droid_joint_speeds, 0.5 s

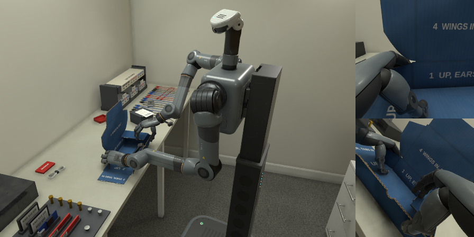R joints 81 48 -126 110 -22 -40 127, 488 -1 79, 22 16 -96, 78 56 27, 62, tips 16 7 123, 27 86 124, 6 85 124, -16 86 121. L joints -13 0 -11 95 -4 -13 44, 564 180 27, 55 -47 -69, -82 -45 -36, 59, tips 19 -10 120, 27 -86 125, 6 -86 124, -16 -86 121. Torso joints 707. Base. Camera -250 1109 865, 39 -81 -45, -90 -44 2

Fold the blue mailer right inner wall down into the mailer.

[0.15, -0.14, -0.06, -0.17, 0.41, 0.26, -0.13, 0.35, 0.000, 0.003, 0.000, 0.000, 0.000, 0.000, 0.000, 0.000, 0.000, 0.000, 0.000, 0.000, 0.00, 0.00, 0.00, 0.00, 0.00, 0.00, 0.00, 0.28, 0.000, 0.000, 0.000, 0.000, -0.003, -0.001, 0.000, 0.000, 0.000, 0.000, 0.000, 0.000, 0.000, 0.000, 0.000, 0.000]
